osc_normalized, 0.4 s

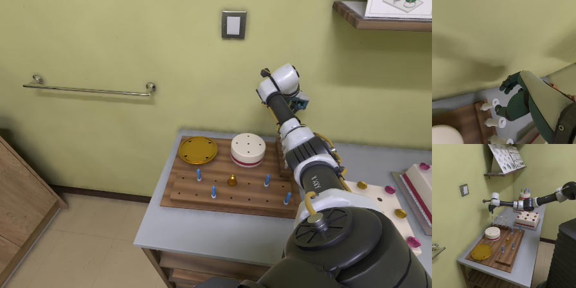R 395 -755 208, 0 -3 -100, -5 -100 3, 35, tips 15 22 124, 24 72 126, 6 72 125, -10 41 66, -21 39 59. Base. Head -41 44. Camera 53 -61 717, 54 -47 -70, -66 -76 0

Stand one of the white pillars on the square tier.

[-0.031, 0.005, -0.262, 0.000, 0.000, 0.000, 0.28, 0.000, 0.000, 0.000, 0.000, 0.000, 0.000, 0.000, 0.000, 0.000, 0.000, 0.000, 0.000, 0.000, 0.000, 0.000, 0.000, 0.000, 0.000, 0.000, 0.000]
